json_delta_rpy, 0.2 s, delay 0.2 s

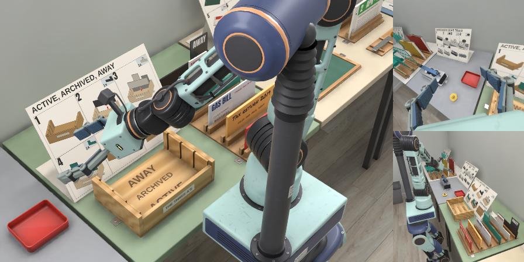R 327 339 353, 65 50 -58, 62 -78 2, 119. Base. Camera -480 765 1237, 52 -52 -68, -71 -70 0

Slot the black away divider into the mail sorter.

{"arm": {"position": {"x": 31.1, "y": -36.9, "z": 5.3}, "rotation": {"roll": 0.6, "pitch": 4.0, "yaw": -3.4}, "grip": 0.37}}
